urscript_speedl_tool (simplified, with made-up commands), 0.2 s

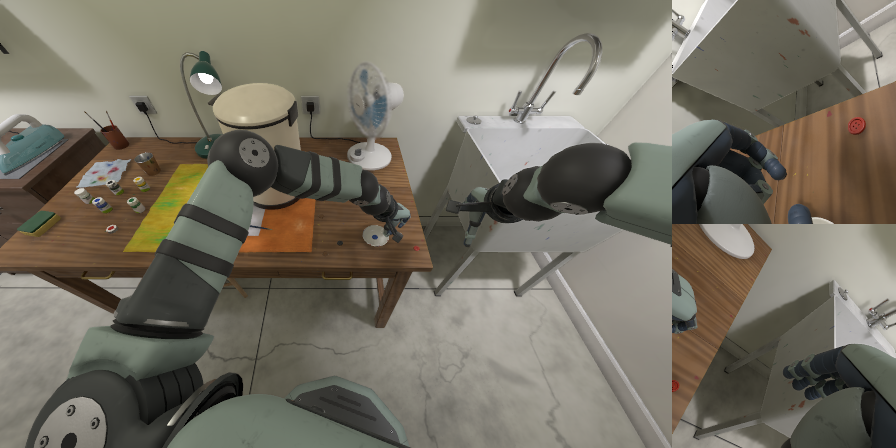R 274 396 325, 0 100 0, 30 0 95, 81, tips 13 -10 103, 18 89 104, 3 90 105, -11 90 102. L 168 560 432, 0 100 0, -79 0 -61, 14, tips 14 -21 90, 14 -58 92, 5 -37 62, -8 -34 55. Camera 617, 0 77 63, 100 0 0

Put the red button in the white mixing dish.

right: speedl(in_tool([-0.002, 0.001, 0.001, 0.00, 0.00, 0.00]), a=5)
right: rq_move(0)
right: set_thumb([0.000, 0.000, 0.000])
right: set_index([0.000, 0.000, 0.000])
right: set_middle([0.000, 0.000, 0.000])
right: set_ring([0.000, 0.000, 0.000])
left: speedl(in_tool([0.160, -0.109, 0.022, -0.01, 0.00, 0.41]), a=5)
left: rq_move(209)
left: set_thumb([0.000, 0.000, 0.000])
left: set_index([0.000, 0.000, 0.000])
left: set_middle([0.000, 0.000, 0.000])
left: set_ring([0.000, 0.000, 0.000])
